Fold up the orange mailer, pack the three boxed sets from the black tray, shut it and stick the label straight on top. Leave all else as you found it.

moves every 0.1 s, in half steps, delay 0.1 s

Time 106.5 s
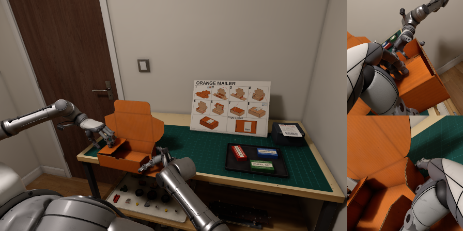C524 R464635436407531522527512596099t508480628i523647613m506543569r489540608e534630318 L414624453537592488412539528064t512489634i525409636m507410635r489409631e306590416

L508516503484506454500t501496500i500504500m500505500r500505500
L508516503485506457500t501496500i500504500m500505500r500505500
L506510500492504474500t501496500i500504500m500505500r500505500
L506506500499502497500t501496500i500505500m500499500r500505500
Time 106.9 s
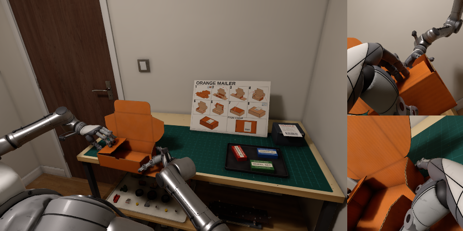C524 R464635436407531522527512596099t508480628i523647613m506543569r489539608e534630318 L416626454560577478428564527055t513485634i525413636m507415635r489416631e309604412

L509506499506500519500t501496500i500505500m500499500r500505500
L510510497512500534500t501496500i500506500r500505500
L510510497514500539500t501496500i500501500r500505500e503442527
L507510498513500536500t501496500i500499500r500505500
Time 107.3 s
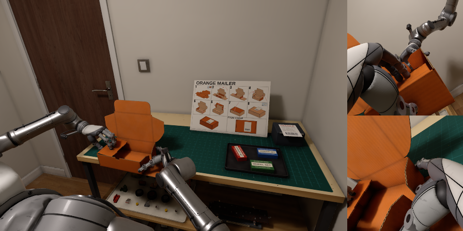C524 R464635436407531522527512596099t508480628i523647613m506543569r489539608e534630318 L417628453544588484417547531048t514480634i525419636m507414635r489422631e310596416

L504508499512500532500t501496500r500502500
L503510499511500529500t501496500r499500500
L501510498510500525500
L500508500509498522500t501497500
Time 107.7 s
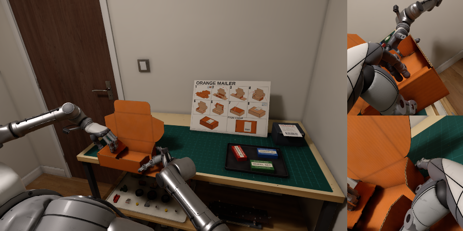C524 R464635436407530522527512596099t508480628i523647613m506543569r489540608e534630318 L416630453524597491410526534044t514475634i525417636m507414635r488422631e312588419

L499506502506498519500t500497500
L499506502505500517500t500497500
L499506502505500515500t500497500r501500500
L497506501505500515500t500497500
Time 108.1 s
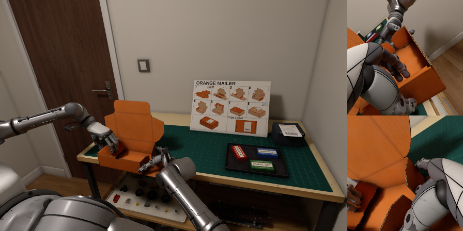C524 R464635436407530522527512596099t508480628i523647613m506543569r489540608e534630318 L416631454512599496407513534041t515472634i525417636m507414635r488421631e314584421

L497504501504500514500
L497504501504500514500t500497500
L498506499504500514500
L498506499504500512500t500498500r499500500
